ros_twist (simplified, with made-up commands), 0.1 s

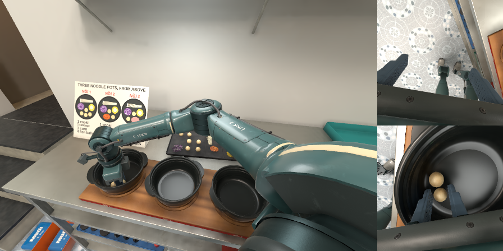R 509 -64 40, 2 0 -100, 94 -35 1, 29. L 508 259 242, 0 0 -100, 0 -100 0, 110. Base. Head -38 35. Camera 99 -54 525, 65 -51 -57, -62 -79 0

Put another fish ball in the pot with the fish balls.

right_twist: {linear: {x: -0.002, y: -0.018, z: 0.134}, angular: {x: 0.00, y: 0.00, z: 0.00}}
right_gripper: {position: 0.036}
left_twist: {linear: {x: 0.000, y: 0.000, z: 0.000}, angular: {x: 0.00, y: 0.00, z: 0.00}}
left_gripper: {position: 0.110}
cmd_vel: {linear: {x: 0.000, y: 0.000}, angular: {z: 0.00}}
head: {pan: 0.00, tilt: 0.00}
